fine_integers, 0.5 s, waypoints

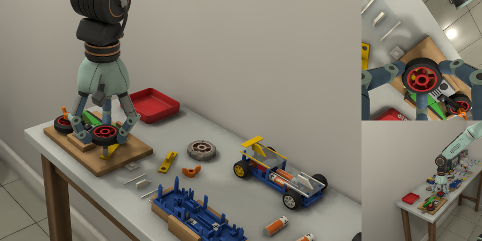R 395 145 851, 1 1 -100, -48 88 0, 53, tips 0 -34 146, 30 17 146, -30 17 146. Base. Camera 46 -570 1325, 51 70 -49, 82 -57 5
39536,14489,85109,-7801,30347,100,5254,0,-3412,14614,2994,1702,14623,-2960,1723,14612,0,0,0

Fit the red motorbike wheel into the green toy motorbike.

39521,14487,83863,-7801,30350,99,3762,0,-2593,14375,1972,1036,14324,-1925,1111,14299,-51,-22,1
